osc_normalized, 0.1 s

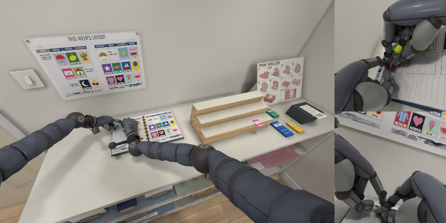R 679 160 33, 65 43 -63, 72 -9 68, 0, tips 16 41 124, 17 52 125, 6 45 62, -10 43 56, -22 42 51. L 669 228 7, 6 -7 -100, -73 68 -9, 0, tips 33 -78 94, 31 -120 116, 6 -41 64, -10 -37 59, -22 -38 54. Base. Head -9 42. Camera 130 -14 605, 73 -11 -67, -15 -99 0

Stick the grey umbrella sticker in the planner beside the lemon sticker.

[0.003, 0.000, -0.005, 0.000, 0.000, 0.000, 1.00, 0.000, 0.000, 0.000, 0.000, 0.000, 0.000, 0.000, 0.000, 0.000, 0.000, 0.000, 0.000, 0.000, 0.000, 0.000, 0.000, 0.000, 0.000, 0.000, 0.000, 0.000, 1.00, 0.000, 0.000, 0.000, -0.004, 0.011, 0.004, 0.000, 0.000, 0.000, 0.000, 0.000, 0.000, 0.000, 0.000, 0.000, 0.000, 0.000, 0.000, 0.000, 0.000]
